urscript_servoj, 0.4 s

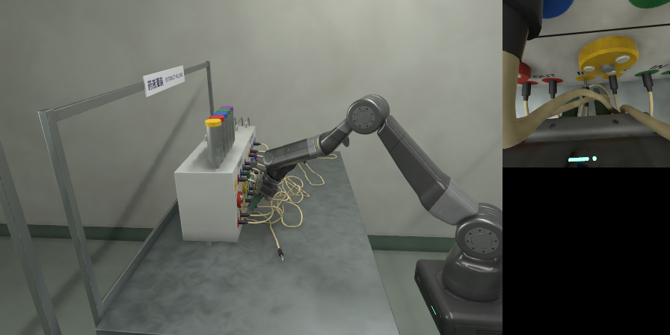R joints 25 54 58 23 38 -39, 726 -321 69, 56 0 -83, 0 -100 0, 26. Torso joints 410. Base. Camera 548 877 686, 14 -92 -36, -99 -13 -5
servoj([0.4387, 0.9477, 1.0149, 0.3927, 0.6628, -0.6866])
rq_move(194)
set_torso([0.410])
set_base([0.000, 0.000, 0.0000])

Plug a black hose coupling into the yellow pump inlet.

servoj([0.4408, 0.9440, 1.0203, 0.3921, 0.6706, -0.6918])
set_base([0.000, 0.000, -0.0001])
